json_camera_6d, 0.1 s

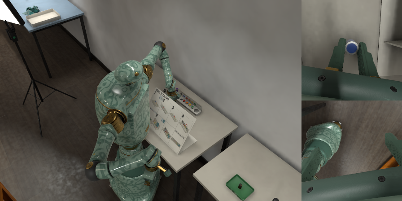R 10 387 1282, 3 72 69, -34 66 -67, 110. L 178 54 2083, 14 86 50, -91 30 -27, 22. Base. Camera 1541, -3 -72 -70
{"right": {"position": [0.010, 0.387, 1.282], "rotation": [0.940, 0.215, -0.266, -0.341, 0.661, -0.668], "gripper": 0.110}, "left": {"position": [0.178, 0.054, 2.083], "rotation": [0.385, 0.416, -0.824, -0.913, 0.303, -0.274], "gripper": 0.022}, "base": [0.000, 0.000, 0.000]}

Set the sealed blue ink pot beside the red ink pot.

{"right": {"position": [0.009, 0.387, 1.282], "rotation": [0.940, 0.215, -0.266, -0.341, 0.662, -0.668], "gripper": 0.110}, "left": {"position": [0.187, 0.020, 2.073], "rotation": [0.431, 0.405, -0.806, -0.885, 0.365, -0.290], "gripper": 0.017}, "base": [0.000, 0.000, 0.000]}
